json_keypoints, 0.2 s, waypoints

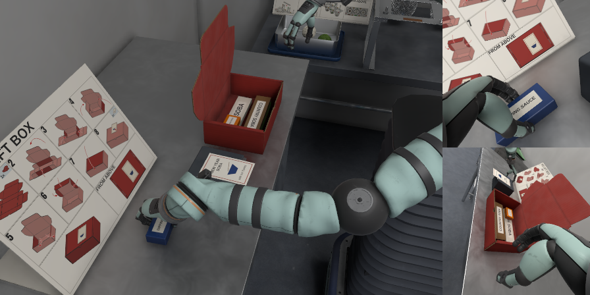R 458 -235 973, 0 1 -100, 64 77 0, 49, tips 13 9 105, 17 70 105, 3 70 105. L 660 377 821, 1 -24 -97, -100 -5 0, 40, tips 13 -12 105, 18 -64 105, 3 -64 105. Base. Camera 363 893 1556, 21 -71 -67, -96 -28 -1
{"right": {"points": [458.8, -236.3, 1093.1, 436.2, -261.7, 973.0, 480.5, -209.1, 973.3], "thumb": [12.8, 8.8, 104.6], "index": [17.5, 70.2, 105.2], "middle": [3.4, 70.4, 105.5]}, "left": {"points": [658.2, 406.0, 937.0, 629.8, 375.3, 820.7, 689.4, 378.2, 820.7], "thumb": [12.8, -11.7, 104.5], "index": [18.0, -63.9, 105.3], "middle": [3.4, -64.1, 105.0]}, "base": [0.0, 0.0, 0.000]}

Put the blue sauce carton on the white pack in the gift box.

{"right": {"points": [458.6, -236.2, 1093.3, 436.1, -261.6, 973.2, 480.4, -209.0, 973.4], "thumb": [12.7, 9.2, 104.6], "index": [17.4, 70.6, 105.2], "middle": [3.4, 70.5, 105.5]}, "left": {"points": [657.8, 405.7, 976.0, 636.8, 375.4, 859.6, 681.9, 377.6, 859.6], "thumb": [14.5, -32.2, 100.6], "index": [17.6, -50.1, 102.5], "middle": [3.5, -56.5, 103.0]}, "base": [0.1, -0.1, 0.000]}
